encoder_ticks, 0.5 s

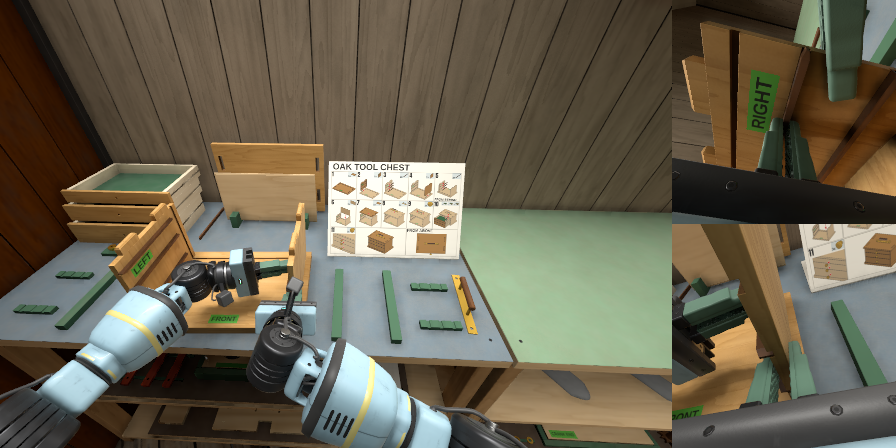R joints 51 -7 -67 85 -28 -78 70, 528 114 102, 90 5 -43, 4 -100 -4, 12. L joints 52 32 -38 69 -46 55 -2, 583 136 138, 29 -96 -3, 1 3 -100, 5. Torso joints 490. Base. Head 2 36. Camera 137 3 589, 81 3 -59, 4 -100 0
2628,1963,1286,3011,1731,1159,2842,12,2639,2406,1612,2838,1520,2674,2030,5,490,0,0,2048,2071,2457

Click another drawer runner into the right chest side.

2627,1962,1287,3011,1729,1158,2841,0,2637,2408,1612,2843,1519,2666,2032,0,490,0,0,2048,2071,2457
